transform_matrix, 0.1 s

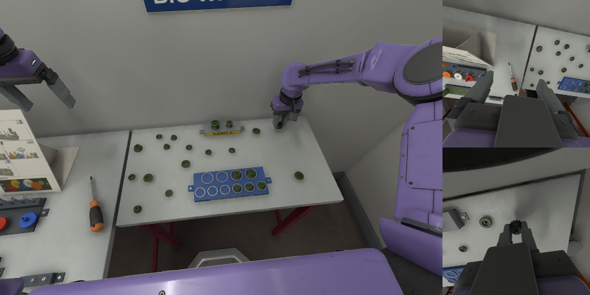R 591 -280 59, 2 0 -100, 1 -100 0, 23. L 522 385 292, 0 0 -100, 0 -100 0, 94. Base. Head -6 57. Camera 121 -8 636, 55 -5 -84, -10 -99 0
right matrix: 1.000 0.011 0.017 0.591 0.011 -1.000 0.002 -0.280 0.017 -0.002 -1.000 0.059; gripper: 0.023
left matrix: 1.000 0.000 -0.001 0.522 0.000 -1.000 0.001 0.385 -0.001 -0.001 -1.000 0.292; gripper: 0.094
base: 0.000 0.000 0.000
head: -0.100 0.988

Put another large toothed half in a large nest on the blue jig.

right matrix: 1.000 0.011 0.012 0.553 0.011 -1.000 0.002 -0.231 0.012 -0.002 -1.000 0.077; gripper: 0.000
left matrix: 1.000 0.000 0.000 0.521 0.000 -1.000 0.000 0.386 0.000 0.000 -1.000 0.292
head: -0.101 0.988
